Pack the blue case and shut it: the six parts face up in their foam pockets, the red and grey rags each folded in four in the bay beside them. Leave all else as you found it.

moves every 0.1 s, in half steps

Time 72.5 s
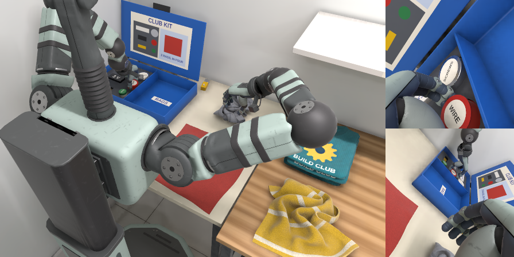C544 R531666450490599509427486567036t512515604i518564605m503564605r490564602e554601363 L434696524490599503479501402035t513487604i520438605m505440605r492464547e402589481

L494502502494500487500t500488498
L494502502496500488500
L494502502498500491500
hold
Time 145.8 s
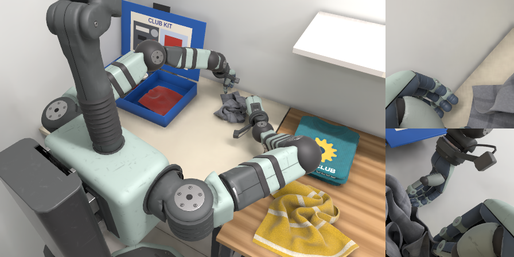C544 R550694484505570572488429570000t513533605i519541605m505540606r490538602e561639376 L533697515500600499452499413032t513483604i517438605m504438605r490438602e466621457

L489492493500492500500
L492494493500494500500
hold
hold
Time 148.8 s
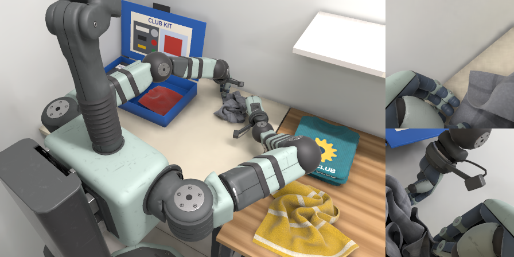C544 R550694484505570572488429570000t513533605i519541605m505540606r490538602e561639376 L531704516500600497472497404020t512477604i518443605m504445605r490447602e470630454

Lt500496500i500505500m500504500r500505500
Li500505500m500504500r500505500
Lt500496500i500506500m500504500r500505500
Lt500496500i500506500m500504500r500505500
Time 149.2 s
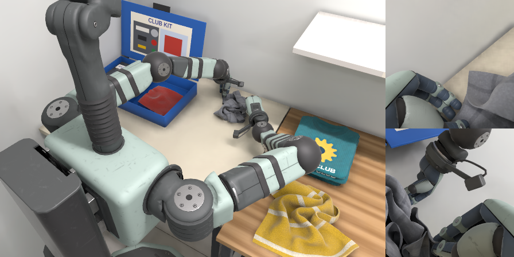C544 R550694484505570572488429570000t513533605i519541605m505540606r490538602e561639376 L531704516500600497472497404011t512473604i518448606m504450605r490454602e470629454

Lt500496500i500506499m500504500r500505500
L495506494t500496500i500507499m500504500r500505500
Lt500496500i500506500m500504500r500505500
Lt500496500i500505500m500504500r500505500
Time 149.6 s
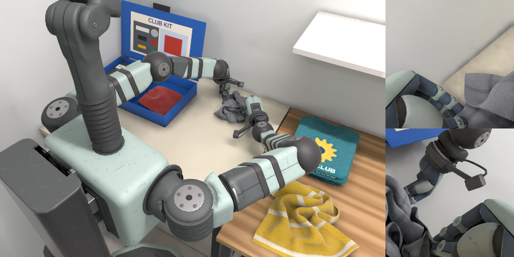C544 R550694483505570572488429570000t513533605i519541605m505540606r490538602e561639376 L531704516499600497472497404001t512469604i518455606m504455605r489460603e470629454

Lt500495500i500505499m500504500
L496506498t500495500i500506498m500505500
Lt500499500m500505500
Lm500505499
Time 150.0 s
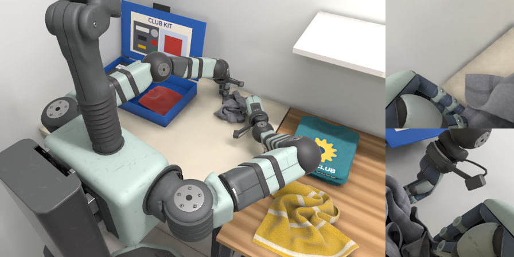C544 R550694483505570572488429570000t513533605i519541605m505540606r490538602e561639376 L531704516500600497472497404000t512469605i518457605m504458606r490462602e470629454

R501488502498504501500 L492494496502502499500
R507466499495510504500 L486468496508508497500
R512438499494520505500 L481436495512514493500m500503499
R516416498491526507500 L474406493517518489500t500495499i499500500m500501499
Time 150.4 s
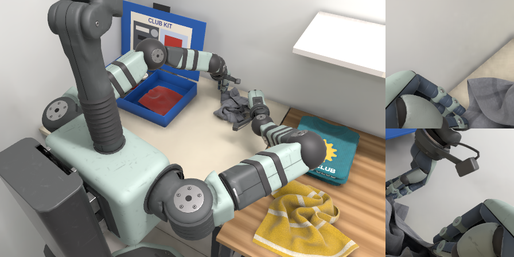C544 R553686484510572568497431573000t513533605i519541605m505540606r490538602e561633374 L529695516503600503465504406000t512470606i518458605m503460606r490462602e466620456

R519404498488530507500 L470392491520520487500t501485495i499505498m500504497
R522402498488532507500e492432486 L470392491520522487500t503475489i499511495m501507495
R523404500487532510500 L471394492521522488500t504469484i498515492m501510494
R523406500487532510500 L471396495521522488500i497515493m501509495
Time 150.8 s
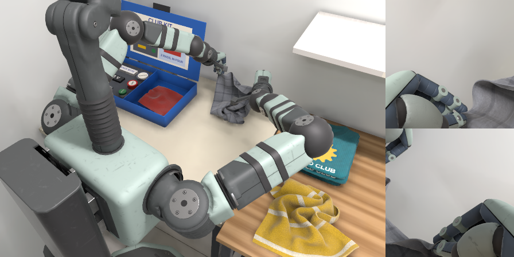C544 R558666484519579559519438577000t513534605i519541605m505540606r490538602e560618371 L523673515513598517452521415000t514466604i520459605m504460605r490462602e453599456

R520404500486534508500 L469396493520522490500i495513493
R520402500486534508500 L467394493519522488500t503472486i497514493
R517404499486532508500 L465394494520520487500i498515493
R520408500487532510500e455458533 L465398494520520487500t504473486
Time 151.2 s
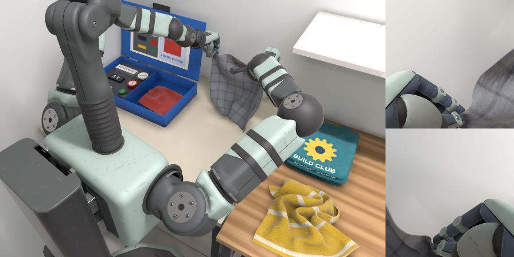C544 R562646484525585546540447575000t513534605i519541605m505540606r490538602e552605374 L517652514525593528443538427000t512465604i517458605m503460605r490462602e437586453

R517420499489530509500 L471412495518518491500
R514440499491522507500 L479430496514514492500
R509462498494514502500 L488456497509510495500
L495480497
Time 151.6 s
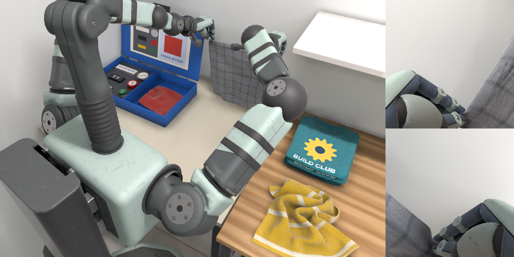C544 R565635484528588538552453571000t513534605i519541605m505540606r490538602e545599379 L514639514532589533438546437000t512465604i518458605m503460605r490462602e426580450

L498496497
R503500495
R502498496500500500500
hold
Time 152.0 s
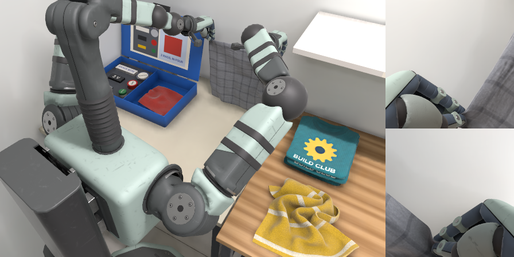C544 R565635484528588538552453571000t513534605i519541605m505540606r490538602e544599379 L514639513532589533438546437000t512465604i518458605m503460605r490462602e425580450

Li498516492
hold
hold
Lm501509495
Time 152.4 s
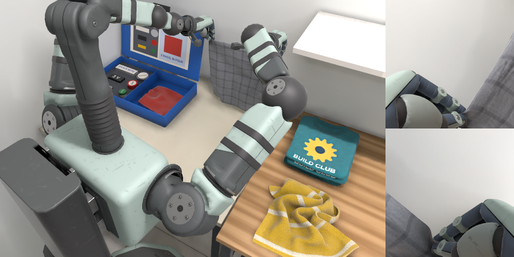C544 R565635484528588538552453571000t513534605i519541605m505540606r490538602e544599379 L514639514532589533438546436000t513465604i519458605m503460605r490462602e425580450

hold
hold
hold
hold
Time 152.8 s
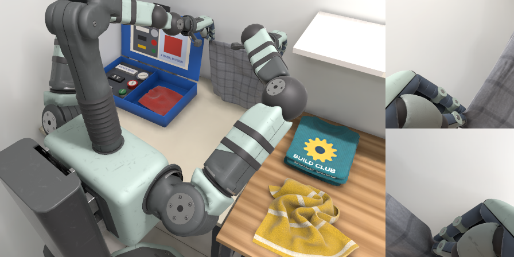C544 R565635484528588538552453571000t513534605i519541605m505540606r490538602e544599379 L514639514532589533438546436000t513465604i519458605m504460605r490462602e425580450

hold
hold
hold
hold
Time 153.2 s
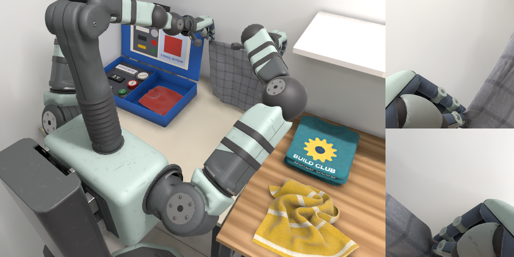C544 R565635484528588538552453571000t513534605i519541605m505540606r490538602e544599379 L514639514532589533438546436000t513465604i519458605m504460605r490462602e425580450

hold
hold
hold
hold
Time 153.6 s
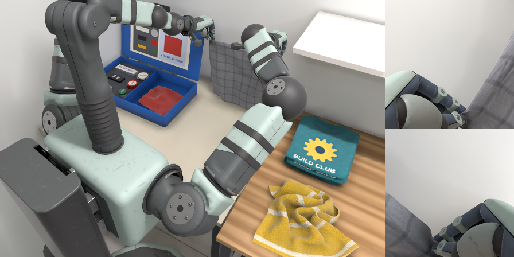C544 R565635484528588538552453571000t513534605i519541605m505540606r490538602e544599379 L514639514532589533438546436000t513465604i519458605m504460605r490462602e425580450

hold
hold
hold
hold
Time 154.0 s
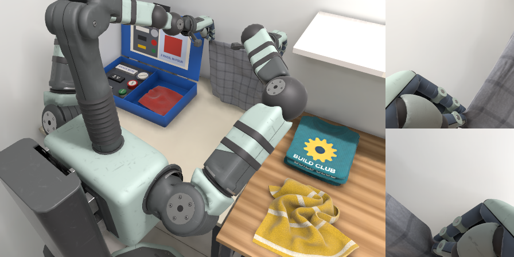C544 R565635484528588538552453571000t513534605i519541605m505540606r490538602e544599379 L514639514532589533438546436000t513465604i519458605m504460605r490462602e425580450

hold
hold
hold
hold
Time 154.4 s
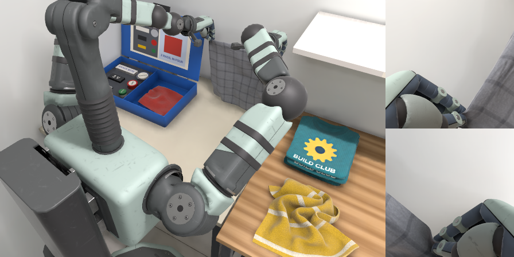C544 R565635484528588538552453571000t513534605i519541605m505540606r490538602e544599379 L514639514532589533438546436000t513465604i519458605m504460605r490462602e425580450

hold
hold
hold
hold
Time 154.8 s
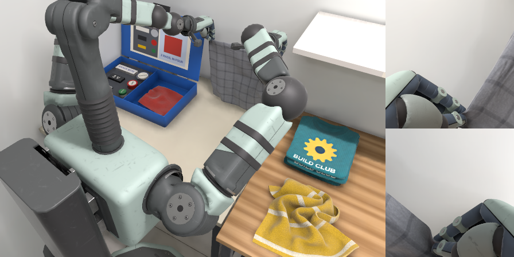C544 R565635484528588538552453571000t513534605i519541605m505540606r490538602e544599379 L514639514532589533438546436000t513465604i519458605m504460605r490462602e425580450

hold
R491514482495496504500 L490514485495500504500
R483532465488492507500 L481530466492500509500
R472544445483488511500 L472542445487500513500
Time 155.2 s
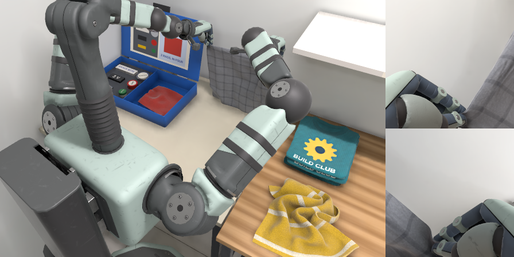C544 R563640480523591534551459575000t513534605i519541605m505540606r490538602e546599377 L511643509529591530437541435000t513465604i519458605m504460605r490462602e425579450

R462548433481488512500 L465548433484500515500e488492491
R458550424480488513500 L459550425482500516500e487492490
R456552425479490512500 L458552427482500516500
R459556428480492510500 L460556430484502515500i497515492
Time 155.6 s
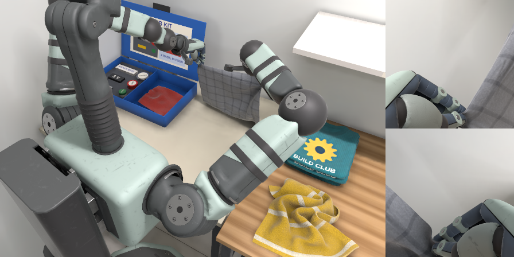C544 R554651465513597523548474584000t513534605i519541605m505540606r490538602e551599369 L503654494518597518433526430000t513465604i519458605m504460605r490462602e422577446

R462562433482494509500e523516477 L464564434487502515500
R466572440485496510500 L466572440487500513500
R470578445488498507500 L470576445490500510500
R470578449489500506500 L470578449492500509500
